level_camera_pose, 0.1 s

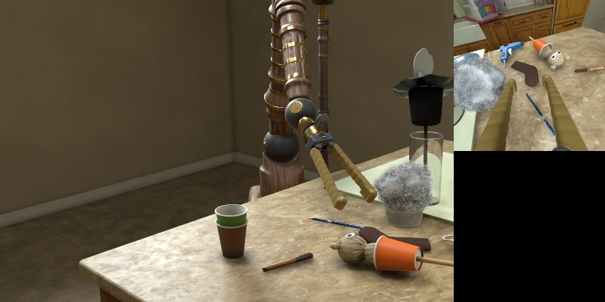R 324 578 1603, 37 59 -72, -89 0 -46, 80. Camera 669, -1 26 97, 100 4 0
R581645651537559428411500454080

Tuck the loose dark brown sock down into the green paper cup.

R582647648
